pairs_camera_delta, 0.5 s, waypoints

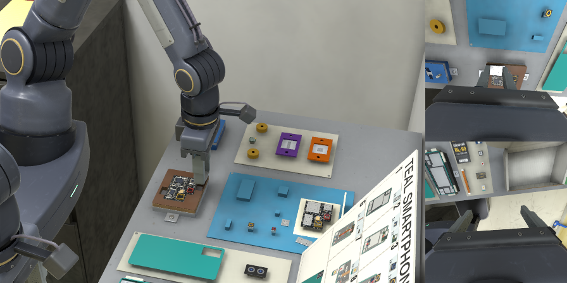R -232 216 791, 0 80 61, -28 58 -76, 110. L -21 58 1301, 1 80 60, -25 59 -77, 27. Base. Camera 879, 0 -80 -60

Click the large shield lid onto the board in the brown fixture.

R: position x=+0 y=+0 z=+0 rotation rx=-0.1 ry=+0.1 rz=-0.1 | L: position x=-45 y=+4 z=+7 rotation rx=+0.1 ry=-0.2 rz=+0.3 grip=-7 | base forward=+0 left=+0 turn_left=+0.0
